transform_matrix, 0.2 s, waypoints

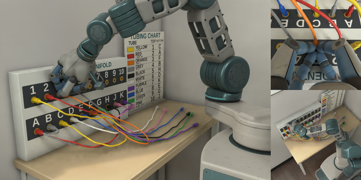R 610 206 1024, 70 -1 -71, 50 71 49, 6, tips 0 -15 156, 15 0 156, 0 10 153, -9 0 153. Camera -70 745 1212, 58 -79 -23, -81 -59 -1
matrix: -0.503 0.505 0.701 0.610 0.704 0.710 -0.006 0.206 -0.501 0.491 -0.713 1.024; gripper: 0.006; thumb: 0.000 -0.015 0.156; index: 0.015 0.000 0.156; middle: 0.000 0.010 0.153; ring: -0.009 0.000 0.153

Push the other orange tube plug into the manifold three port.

matrix: -0.498 0.504 0.706 0.622 0.707 0.707 -0.006 0.204 -0.502 0.496 -0.708 1.025; gripper: 0.000; thumb: 0.000 0.002 0.146; index: -0.012 0.000 0.139; middle: 0.000 -0.009 0.140; ring: 0.010 0.000 0.140
